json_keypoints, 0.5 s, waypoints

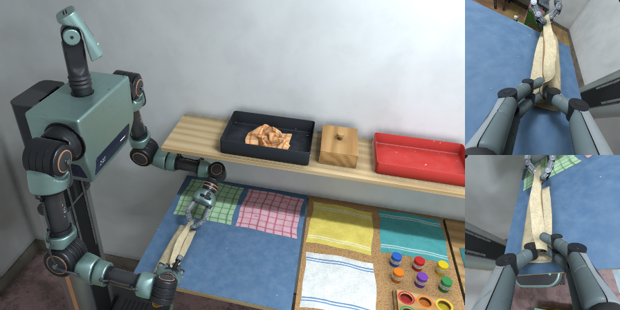R 347 -117 834, -24 79 -56, 93 1 -38, 0, tips 0 -5 146, 12 4 147, -12 5 148. L 346 107 832, -22 -79 -57, -93 -1 38, 0, tips 0 4 145, 12 -5 148, -12 -1 146. Base. Camera 759 -1010 1975, -19 80 -56, 97 24 2
{"right": {"points": [375.2, -211.5, 901.3, 337.4, -116.7, 837.4, 355.9, -116.5, 829.8], "thumb": [0.0, -4.9, 146.0], "index": [11.5, 3.5, 147.1], "middle": [-11.5, 5.1, 147.8]}, "left": {"points": [373.4, 202.6, 900.3, 337.2, 107.3, 836.2, 355.7, 107.4, 828.7], "thumb": [0.0, 3.7, 145.2], "index": [11.5, -4.5, 147.6], "middle": [-11.5, -1.1, 146.1]}, "base": [0.0, 0.0, 0.000]}

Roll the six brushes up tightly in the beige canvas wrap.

{"right": {"points": [379.7, -210.7, 897.9, 339.9, -116.5, 834.2, 358.2, -116.4, 826.1], "thumb": [0.0, 13.2, 135.9], "index": [11.5, -11.0, 139.9], "middle": [-11.5, -10.8, 140.0]}, "left": {"points": [377.8, 202.3, 896.7, 339.2, 107.5, 833.3, 357.4, 107.7, 825.1], "thumb": [0.0, -12.6, 136.4], "index": [11.5, 11.3, 139.9], "middle": [-11.5, 10.1, 140.3]}}
